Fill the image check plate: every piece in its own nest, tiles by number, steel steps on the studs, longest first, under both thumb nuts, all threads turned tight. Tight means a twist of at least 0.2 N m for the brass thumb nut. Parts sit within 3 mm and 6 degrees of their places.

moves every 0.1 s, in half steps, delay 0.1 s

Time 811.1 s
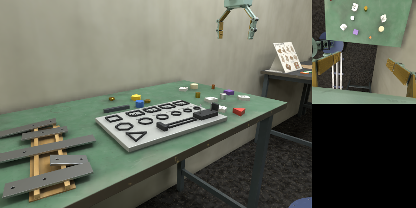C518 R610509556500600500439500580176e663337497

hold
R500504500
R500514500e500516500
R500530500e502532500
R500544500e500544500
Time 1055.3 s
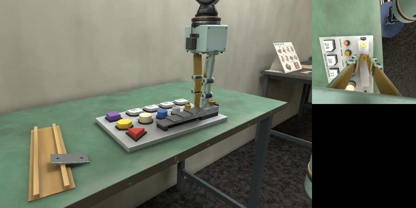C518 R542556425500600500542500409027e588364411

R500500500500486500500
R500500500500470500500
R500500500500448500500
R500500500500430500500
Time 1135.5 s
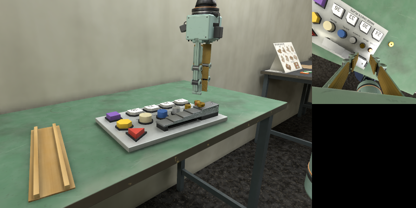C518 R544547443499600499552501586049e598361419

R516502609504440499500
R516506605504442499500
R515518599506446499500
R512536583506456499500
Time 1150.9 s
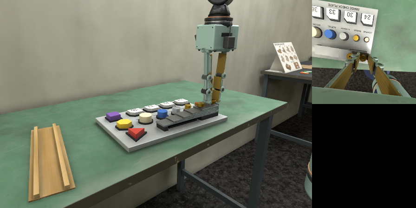C518 R553555435500600499583501556035e595361417

R484500499
R496500480
R511500473
R518500466
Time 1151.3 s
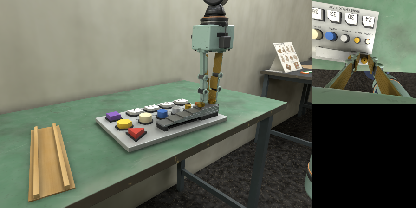C518 R551555434501600500583500556034e594362417

R520500468
R519500484
R517500503
R502500520
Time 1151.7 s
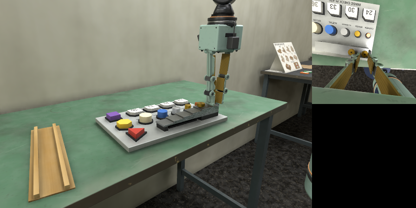C518 R555555430500600501583500556033e595361414

R487500529
R482500534
R481500530
R480500514
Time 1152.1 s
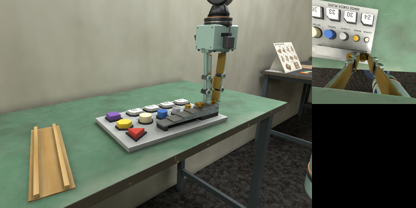C518 R553555435500600499583501556034e595362418

R483500497
R499500482
R513500473
R518500466
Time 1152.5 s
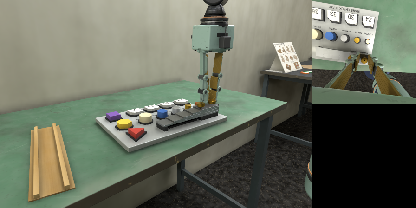C518 R551555434500600500583500556034e594362418

R518500468
R517498485
R517498503
R504500520
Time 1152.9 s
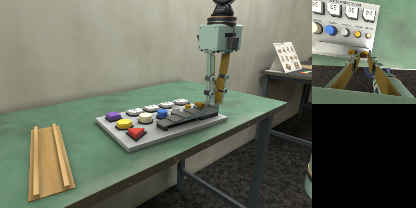C518 R555555430500600501583500556033e595361414

R489502529
R482502532
R481500530
R481500516
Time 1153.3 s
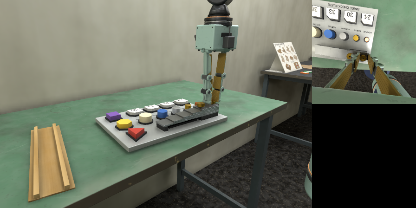C518 R553555435500600499583501556034e595361418

R484500499
R496500480
R511500471
R518500466
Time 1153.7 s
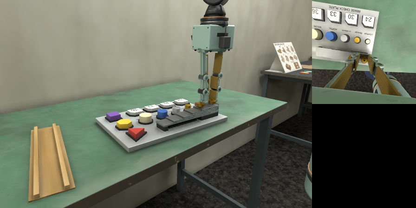C518 R551555434500600500583500556034e594362418

R520500468
R519500484
R517498503
R502498520
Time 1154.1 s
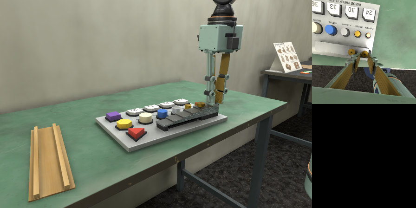C518 R555555430500600501583500556033e595361414

R487500529
R482500534
R481500530
R480500514
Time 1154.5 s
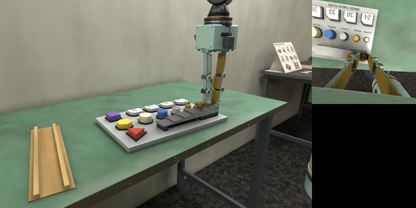C518 R553555435500600499583501556034e595361418

R483500497
R498500480
R513500473
R518500468
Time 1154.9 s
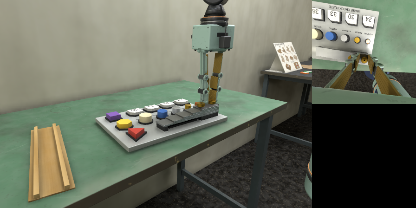C518 R551555434500600500583500556034e594362417

R518500468
R517500485
R517500503
R504500520
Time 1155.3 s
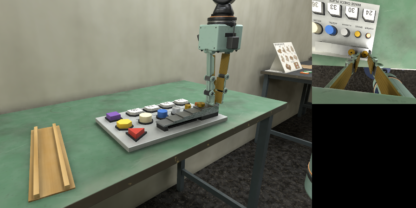C518 R555555430500600501583500556033e595361414

R489500527
R482500534
R482500532
R485500517
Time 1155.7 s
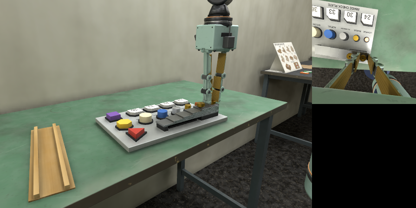C518 R553555435500600499583501556035e595361418

R492500501
R503500485
R512500477
R513500481
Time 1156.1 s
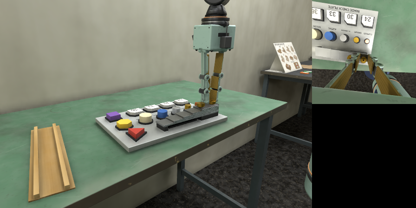C518 R552555435500600500583500556033e594362418

hold
hold
hold
R498500500500500500482
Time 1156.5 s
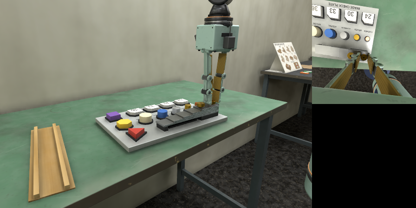C518 R553555433500600500583500556033e595361416

hold
R500500500
hold
R500500500500502500500
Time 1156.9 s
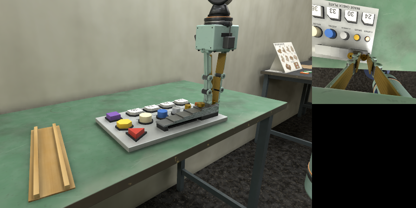C518 R553555433500600500583500556027e595361416

R500500500500510500500
R500500500500522500500
R500500500500544500500
R500500500500562500500
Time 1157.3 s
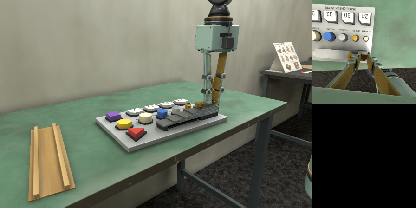C518 R553555433500600500589500545027e595361416

R500500500500570500500
R500500500500572500500
R500500500500572500500
R500500500500568500500
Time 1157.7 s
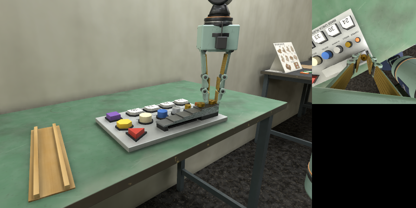C518 R553555433500600500600500494027e595361416

R498500500500552500500
R498500500500534500500
hold
hold
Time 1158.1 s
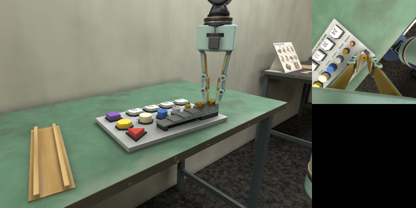C518 R553555433501600500592500460027e594362416

hold
R498500500500514500500
R498500500500528500500
R498500500500534502500
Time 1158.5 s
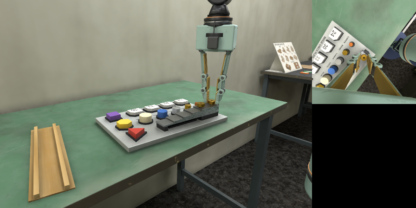C518 R553555433501600500588500453027e594362416

R498500500500532502500
R498500500500520500500
hold
hold
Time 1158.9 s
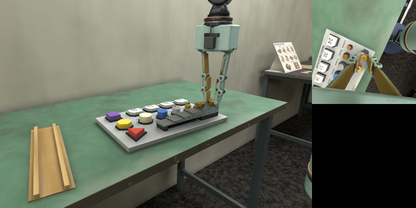C518 R553555433501600500578500437027e594362416

R498500500498498502510
hold
hold
hold
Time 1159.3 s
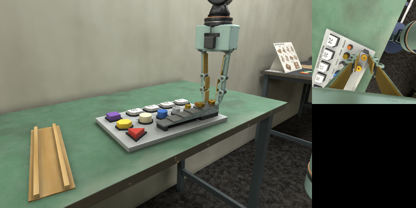C518 R553555433500600500578500438037e595361417

hold
hold
R500498500500488500500
R500498500500472500500
R500500500500450500500
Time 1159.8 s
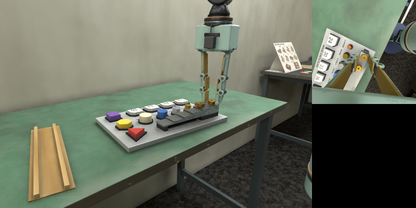C518 R553555433500600500580500441037e595361417

R500502500500432500500
R500500500500424500500
R500500500500422500500
R500500500500422500500
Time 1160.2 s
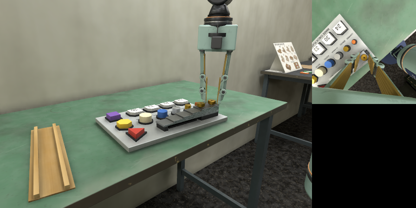C518 R553555433500600500598500482037e595361417

R500500500500422500500
R500500500500422500500
R500500500500422500500
R500500500500422500500
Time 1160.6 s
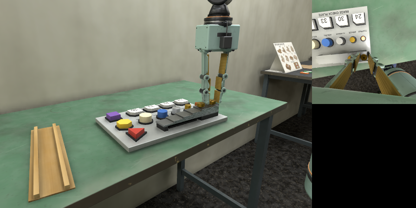C518 R553555433500600500591500541037e595361417

R500500500500422500500
R500500500500422500500
R500500500500422500500
R500500500500422500500
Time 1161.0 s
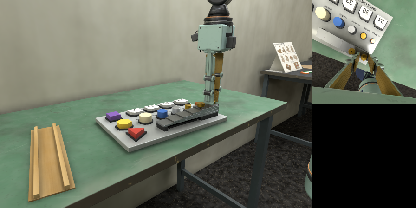C518 R553555433500600500553500585037e595362417

R500500500500422500500
R500500500500422500500
R500500500500422502500
R500500500500422502500
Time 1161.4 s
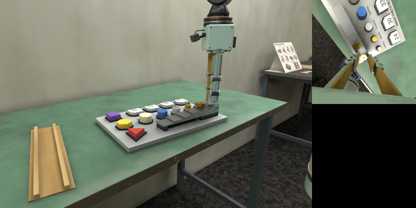C518 R553555433500600500497500600037e595362417

R500500500500422500500
R500500500500422500500
R500500500500422500500
R500500500500422500500
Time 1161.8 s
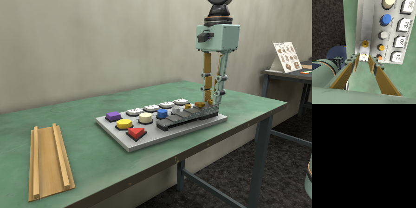C518 R553555433500600500441500581037e595361417

R500500500500422500500
R500500500500422500500
R500500500500422500500
R500500500500422500500
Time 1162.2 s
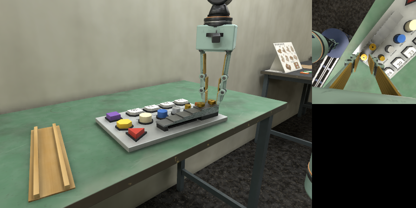C518 R553555433500600500406500535037e595361417

R500500500500422500500
R500500500500422500500
R500500500500426500500
R500500500500444500500
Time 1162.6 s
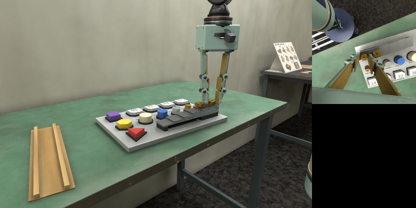C518 R553555433500600500403500476037e594362416

R500500500500464502500
R500500500500482500500
R500500500500494500500
hold
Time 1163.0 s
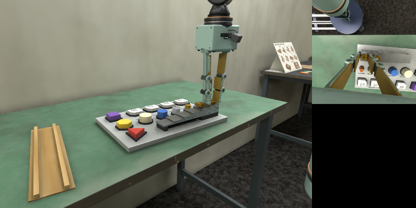C518 R553555433500600500415500448037e595361416

hold
R500498500500502500478
hold
R500500500500500500500
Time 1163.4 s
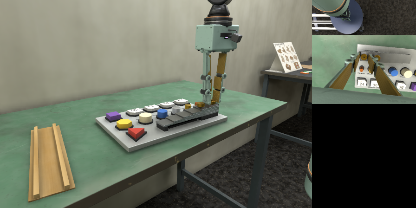C518 R553555433500600500415500448035e595361416

hold
R500502500500502500500
R500502500500512500500
R500502500500528500500
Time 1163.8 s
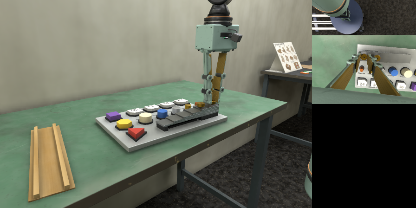C518 R553555433500600500414500449027e595361416

R500502500500550500500
R500502500500568500500
R500502500500578500500
R500502500500580500500
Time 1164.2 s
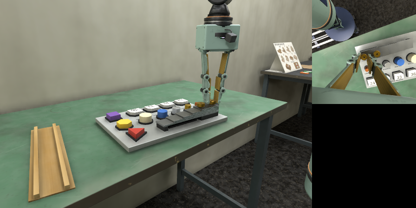C518 R553555433500600500401500487027e595361416

R498502500500580500500
R498502500500580500500
R498500500500580500500
R498500500500580500500
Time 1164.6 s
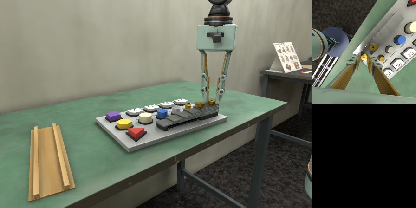C518 R553555433500600500411500545027e595361416

R498500500500580500500
R498500500500580500500
R498500500500580500500
R498500500500580500500
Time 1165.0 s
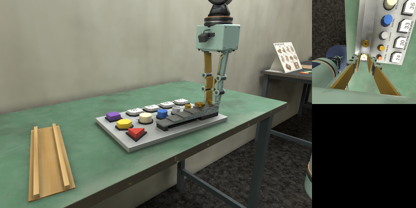C518 R553555433500600500452500588027e595361416

R498500500500582500500
R498500500500582500500
R498500500500580500500
R498500502500580500500
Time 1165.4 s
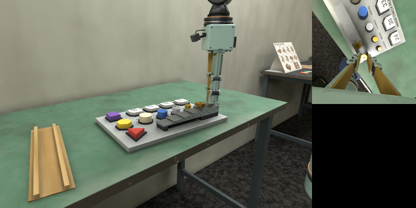C518 R553555433500600500509500600027e595361416

R500500502500580502500
R500500502502580502500
R500500500500580500500
R500500500500582498500
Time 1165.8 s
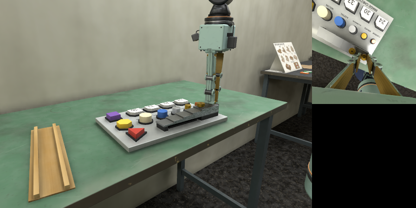C518 R553555433500600501563500578027e595361416

R500500500498582500500
R500500500500580500500
R500500500500580500500
R500500500502580498500
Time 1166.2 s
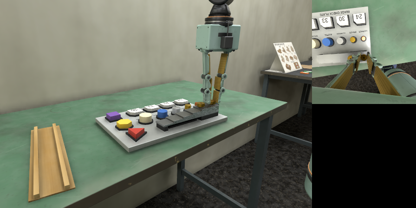C518 R553555433499600499596501528028e595361417

R500500500500580500500
R500500500500580502500
R498500500500580500500
R498500500500582500500
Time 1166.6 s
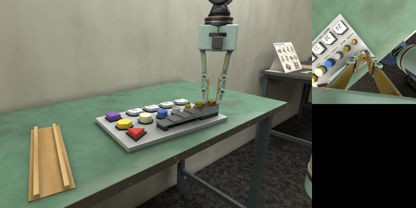C518 R553555433500600500595500469028e595361416

R498502500500580500500
R498500500500580502500
R498500500500580502500
R498500500503578504500
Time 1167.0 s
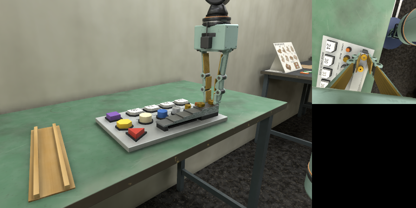C518 R553555433502600499561498421028e594362417

R498500500500560502500
R498500500500538500500
R498500502500520500500
hold
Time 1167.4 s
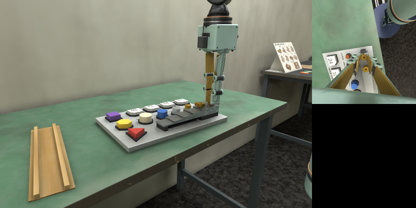C518 R553555433500600500527500404027e595361416

hold
R498500502500514502500
R498500502500530502500
R498500502502536502500
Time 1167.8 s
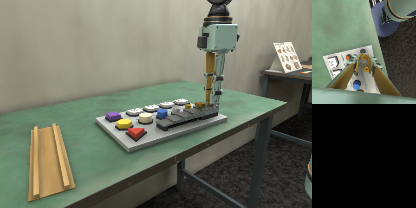C518 R553555433500600499519499402027e595361417

R498500500502532500500
R498500502500520500500
hold
hold
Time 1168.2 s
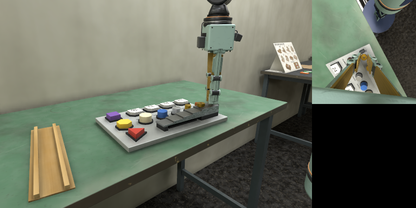C518 R553555433501600499500499400027e595361416

R498500502502508502500
R498500502502518500500
R498500502502522500500
R498500502500518500500
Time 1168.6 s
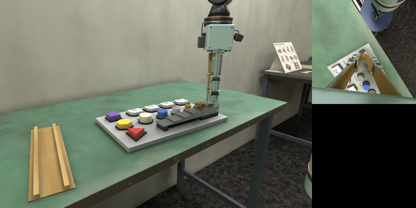C518 R553555433500600500491500400027e595361417

R500500502500512500500
R500500502
hold
hold
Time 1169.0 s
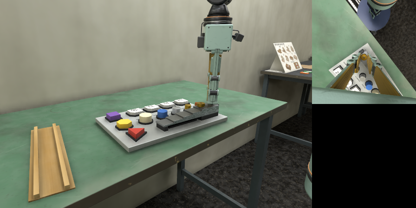C518 R553555433500600499485499401027e595362417

R500500502502502502510
hold
hold
hold
hold
